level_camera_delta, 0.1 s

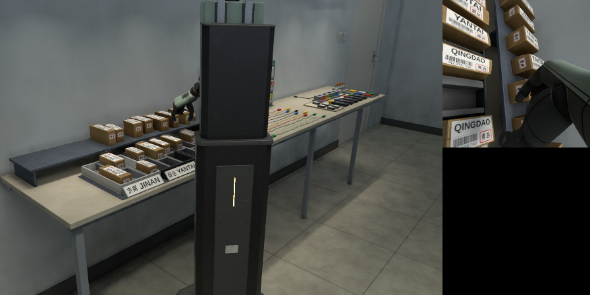R -199 587 2098, -6 92 38, -99 0 -16, 40, tips 19 16 149, 19 97 150, 8 53 89, -13 48 80. Base. Camera 666, 1 34 94, 100 -3 0

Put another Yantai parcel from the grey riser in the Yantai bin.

R487492500496518500499t500500500i500500500m500500500r500500500 B500500500
